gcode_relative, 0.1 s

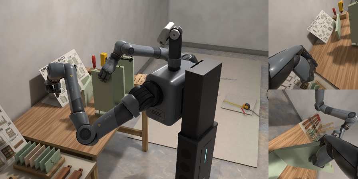R 523 22 281, 42 14 -89, -33 94 -1, 11, tips 17 33 123, 25 60 125, 6 60 124, -14 60 120. L 561 355 301, 0 1 -100, -97 25 1, 0, tips 23 -43 81, 23 -47 124, 6 -44 75, -13 -40 67. Base. Camera -660 1115 1092, 57 -66 -48, -76 -65 -1

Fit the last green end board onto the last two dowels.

T1 G91 G1 X0.9 Y0.3 Z-1.9 A0.0 B0.0 C0.0 S0.0
